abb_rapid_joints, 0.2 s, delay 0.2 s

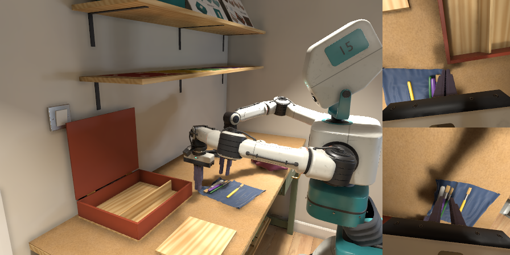R joints 105 17 -104 80 109 -73 -31, 517 -18 67, 4 17 -98, -100 -1 -4, 21. L joints 99 19 -106 65 103 -79 -45, 584 116 31, 4 -4 -100, 100 1 4, 2. Torso joints 256. Base. Camera 30 1109 596, 49 -83 -25, -86 -51 -1
T_ROB_R: MoveAbsJ [105.0,16.9,-104.4,80.4,108.9,-73.1,-30.9], vmax, fine, tool0;
T_ROB_R: g_MoveTo 21.0;
T_ROB_L: MoveAbsJ [99.4,18.5,-105.7,65.2,103.3,-79.0,-44.8], vmax, fine, tool0;
T_ROB_L: g_MoveTo 1.7;
Set_torso [256.0];
Set_base [0.0,0.0,0.0];

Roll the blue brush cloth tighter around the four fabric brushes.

T_ROB_R: MoveAbsJ [103.2,12.7,-105.2,67.3,109.3,-80.1,-39.4], vmax, fine, tool0;
T_ROB_R: g_MoveTo 26.0;
T_ROB_L: MoveAbsJ [99.4,18.4,-105.8,65.2,103.5,-79.5,-44.7], vmax, fine, tool0;
T_ROB_L: g_MoveTo 0.0;
